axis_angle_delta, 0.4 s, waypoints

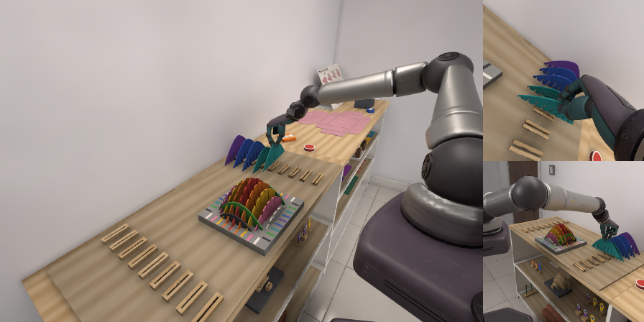R 638 -126 122, 7 2 -100, 95 30 7, 0, tips 15 41 124, 24 53 126, 6 54 125, -9 41 57, -21 40 52. Base. Camera 14 503 524, 71 -52 -48, -61 -79 -5

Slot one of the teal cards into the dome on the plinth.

position: -3.0 5.1 4.7; rotation: 0.00 0.00 1.00 17.4; thumb: 0.2 1.7 -0.7; index: -0.2 -0.9 -0.3; middle: -0.1 -0.8 -0.4; ring: -0.1 0.3 -0.1; little: 0.0 0.1 -0.1
base: 0.0 0.0 0.0
